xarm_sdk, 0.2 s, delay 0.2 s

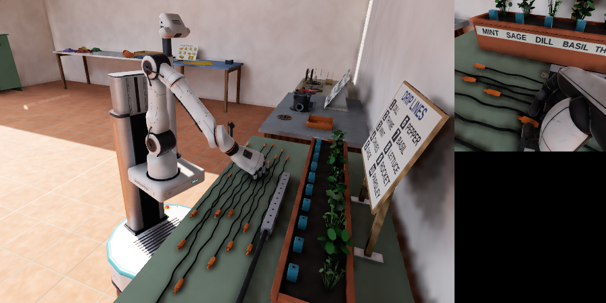R 473 230 798, -19 48 -86, 93 36 -1, 4, tips 25 48 154, 26 86 156, 9 62 105, -14 58 94, -31 56 85. Base. Camera 1108 -687 1420, -60 68 -43, 74 67 3
arm.set_servo_cartesian([473.4, 230.2, 798.3, -179.6, -30.8, 110.9])
arm.set_gripper_position(24)
arm.move_thumb(24.8, 48.5, 154.0)
arm.move_index(25.6, 85.7, 156.5)
arm.move_middle(8.8, 61.7, 105.2)
arm.move_ring(-14.0, 57.5, 94.0)
arm.move_little(-30.6, 55.9, 84.8)
base.move(0.0, 0.0, 0.0)

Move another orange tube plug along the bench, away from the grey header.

arm.set_servo_cartesian([472.8, 230.4, 797.6, -179.7, -30.8, 110.9])
arm.set_gripper_position(0)
arm.move_thumb(24.3, 50.9, 154.9)
arm.move_index(26.1, 78.6, 156.7)
arm.move_middle(8.3, 62.2, 105.3)
arm.move_ring(-14.1, 57.6, 93.4)
arm.move_little(-30.2, 55.8, 84.2)
base.move(-0.1, -0.1, 0.0)
